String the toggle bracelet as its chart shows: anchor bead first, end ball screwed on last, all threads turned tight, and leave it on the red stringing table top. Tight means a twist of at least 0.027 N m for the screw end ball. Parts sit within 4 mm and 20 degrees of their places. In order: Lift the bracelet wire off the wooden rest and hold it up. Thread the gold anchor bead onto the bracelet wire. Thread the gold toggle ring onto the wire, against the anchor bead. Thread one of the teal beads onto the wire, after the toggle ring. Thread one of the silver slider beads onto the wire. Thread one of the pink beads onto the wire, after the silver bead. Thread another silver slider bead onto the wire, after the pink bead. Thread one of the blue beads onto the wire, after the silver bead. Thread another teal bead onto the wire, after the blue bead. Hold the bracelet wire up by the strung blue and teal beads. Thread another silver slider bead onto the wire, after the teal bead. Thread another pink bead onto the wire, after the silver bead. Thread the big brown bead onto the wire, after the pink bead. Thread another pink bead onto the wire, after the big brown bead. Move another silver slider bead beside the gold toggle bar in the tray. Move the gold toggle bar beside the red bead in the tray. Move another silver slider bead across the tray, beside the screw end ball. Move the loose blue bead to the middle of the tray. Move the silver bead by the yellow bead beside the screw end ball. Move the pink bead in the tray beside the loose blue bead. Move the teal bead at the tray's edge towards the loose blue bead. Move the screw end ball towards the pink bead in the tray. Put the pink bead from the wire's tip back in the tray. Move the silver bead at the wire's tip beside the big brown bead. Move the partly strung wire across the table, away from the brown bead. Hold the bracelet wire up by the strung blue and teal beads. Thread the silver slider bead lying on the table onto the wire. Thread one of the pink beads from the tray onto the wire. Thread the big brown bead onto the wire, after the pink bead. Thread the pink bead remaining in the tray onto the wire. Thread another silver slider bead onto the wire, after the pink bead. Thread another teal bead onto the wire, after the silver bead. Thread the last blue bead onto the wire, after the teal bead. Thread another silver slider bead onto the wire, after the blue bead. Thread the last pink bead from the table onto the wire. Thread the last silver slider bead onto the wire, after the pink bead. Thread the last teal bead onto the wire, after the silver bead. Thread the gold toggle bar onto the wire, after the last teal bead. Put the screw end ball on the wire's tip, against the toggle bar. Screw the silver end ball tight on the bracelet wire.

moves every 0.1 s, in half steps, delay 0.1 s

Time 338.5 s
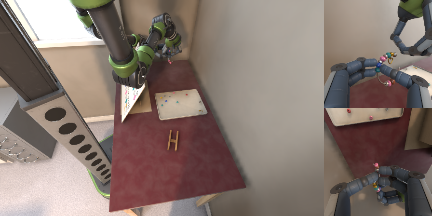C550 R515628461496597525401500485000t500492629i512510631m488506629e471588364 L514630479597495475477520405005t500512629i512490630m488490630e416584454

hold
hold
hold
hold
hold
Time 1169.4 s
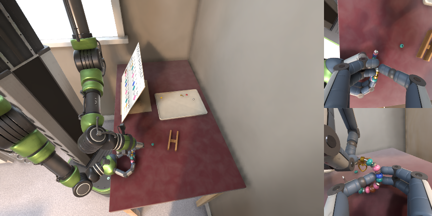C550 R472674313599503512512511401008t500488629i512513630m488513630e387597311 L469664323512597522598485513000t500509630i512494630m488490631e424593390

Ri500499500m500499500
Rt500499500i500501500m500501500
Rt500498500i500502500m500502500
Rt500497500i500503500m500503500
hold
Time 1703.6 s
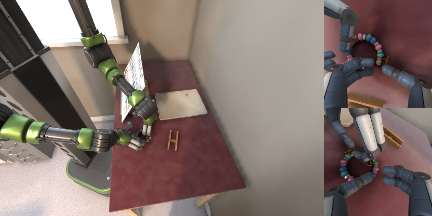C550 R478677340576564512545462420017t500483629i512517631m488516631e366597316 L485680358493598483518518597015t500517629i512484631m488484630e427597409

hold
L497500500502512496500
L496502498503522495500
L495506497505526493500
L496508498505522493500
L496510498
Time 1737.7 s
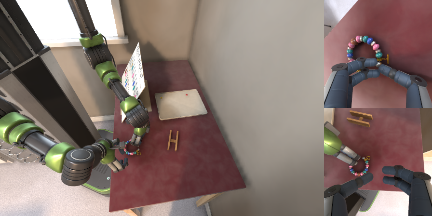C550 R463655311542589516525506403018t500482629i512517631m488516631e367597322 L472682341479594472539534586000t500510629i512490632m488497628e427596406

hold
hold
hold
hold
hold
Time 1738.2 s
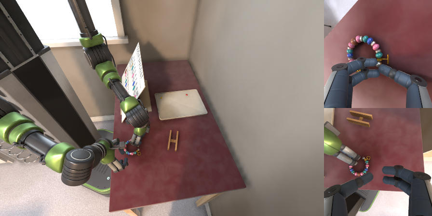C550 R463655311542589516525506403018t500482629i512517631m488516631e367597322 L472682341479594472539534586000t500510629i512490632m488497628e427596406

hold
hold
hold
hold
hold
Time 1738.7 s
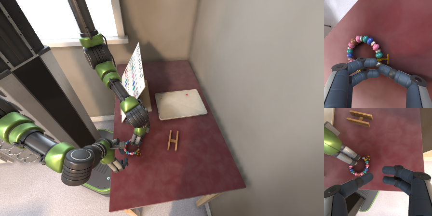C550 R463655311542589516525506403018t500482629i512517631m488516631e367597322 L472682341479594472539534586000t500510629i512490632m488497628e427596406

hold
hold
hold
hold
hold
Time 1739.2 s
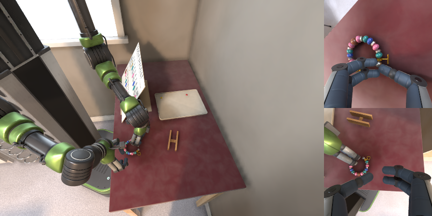C550 R463655311542589516525506403018t500482629i512517631m488516631e367597322 L472682341479594472539534586000t500510629i512490632m488497628e427596406

hold
hold
hold
hold
hold
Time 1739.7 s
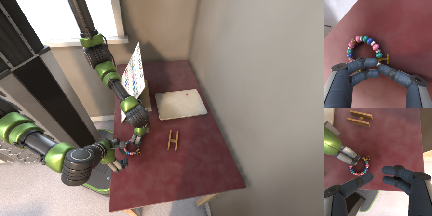C550 R463655311542589516525506403018t500482629i512517631m488516631e367597322 L472682341479594472539534586000t500510629i512490632m488497628e427596406

hold
hold
hold
hold
hold
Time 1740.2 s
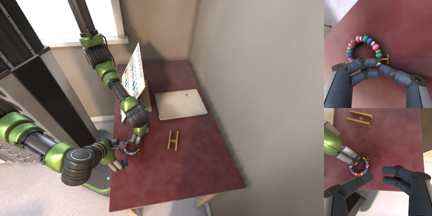C550 R463655311542589516525506403018t500482629i512517631m488516631e367597322 L472682341479594472539534586000t500510629i512490632m488497628e427596406

hold
hold
hold
hold
hold
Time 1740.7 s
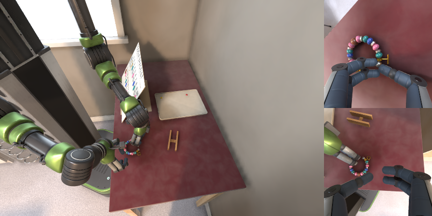C550 R463655311542589516525506403018t500482629i512517631m488516631e367597322 L472682341479594472539534586000t500510629i512490632m488497628e427596406

hold
hold
hold
hold
hold
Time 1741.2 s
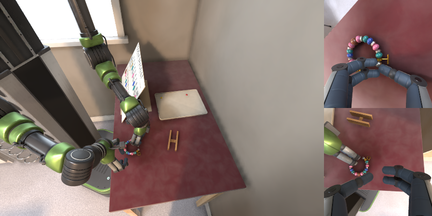C550 R463655311542589516525506403018t500482629i512517631m488516631e367597322 L472682341479594472539534586000t500510629i512490632m488497628e427596406

hold
hold
hold
hold
hold
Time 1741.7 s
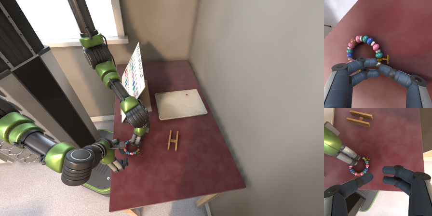C550 R463655311542589516525506403018t500482629i512517631m488516631e367597322 L472682341479594472539534586000t500510629i512490632m488497628e427596406

hold
hold
hold
hold
hold
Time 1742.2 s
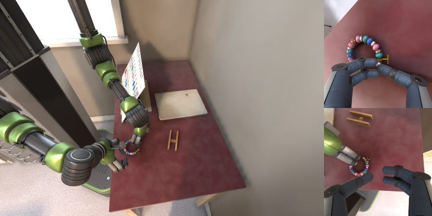C550 R463655311542589516525506403018t500482629i512517631m488516631e367597322 L472682341479594472539534586000t500510629i512490632m488497628e427596406

hold
hold
Lt500499500i500507495
Lt500499500i500501499
Lt500501500i500499500m500499500
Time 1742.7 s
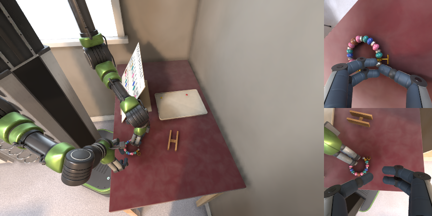C550 R463655311542589516525506403018t500482629i512517631m488516631e367597322 L472682341479594472539534586000t500510629i512490632m488497628e427596406

Lt500503500i500497500m500497500
Lt500505500i500496499m500495500
Lt500506500i500494499m500491501
Lt500505501i500496500m500491502
Lt500505501i500498499m500493502
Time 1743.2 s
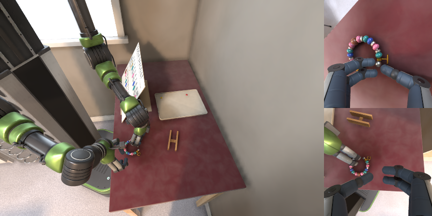C550 R463655311542589516525506403018t500482629i512517631m488516631e367597322 L472682341479594472539534586009t500514628i512485631m488491628e427596406

Lt500505502m500495502
L497500500t500505502
L497498500
Lt500505502
L497498500
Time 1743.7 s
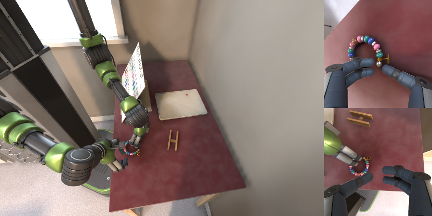C550 R463655311542589516525506403018t500482629i512517631m488516631e367597322 L472682341479594472539534586015t500517628i512484630m488485631e427596406

Lt500504502
L498498501t500503503
L498494501
L498488501
L500480500
L502468499
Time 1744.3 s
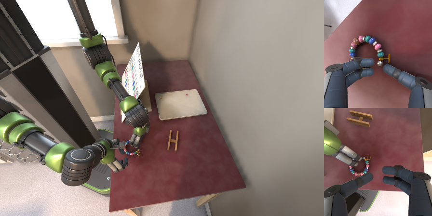C550 R463655311542589516525506403018t500482629i512517631m488516631e367597322 L472681340479594472539534586018t500519631i512484630m488485631e427596406

L504452499t500497499
L504438499t500496498
L506428498
L506426498
L503432497
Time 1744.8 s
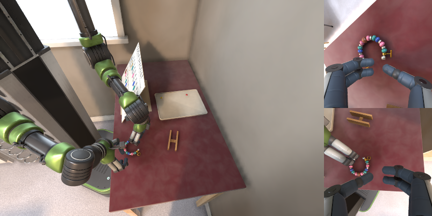C550 R463655311542589516525506403018t500482629i512517631m488516631e367597322 L473672340479594472539534586016t500517630i512484630m488485631e426597408

L503444497
L502464499
hold
hold
hold
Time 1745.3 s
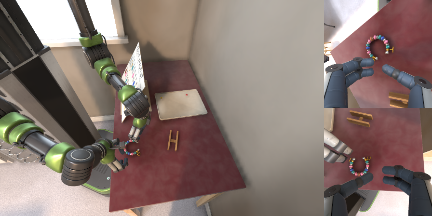C550 R463655311542589516525506403018t500482629i512517631m488516631e367597322 L473662339479594472539534586015t500517630i512484630m488485631e426597408

hold
hold
hold
hold
hold
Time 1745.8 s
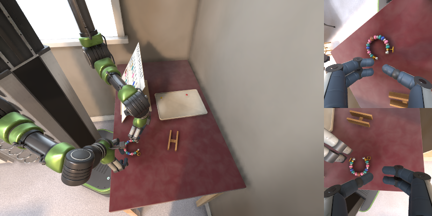C550 R463655311542589516525506403018t500482629i512517631m488516631e367597322 L473662339479594472539534586015t500517630i512484630m488485631e426597408

hold
hold
hold
hold
hold
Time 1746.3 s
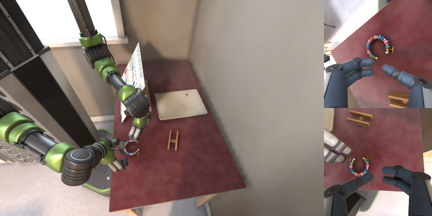C550 R463655311542589516525506403018t500482629i512517631m488516631e367597322 L473662339479594472539534586015t500517630i512484630m488485631e426597408

done
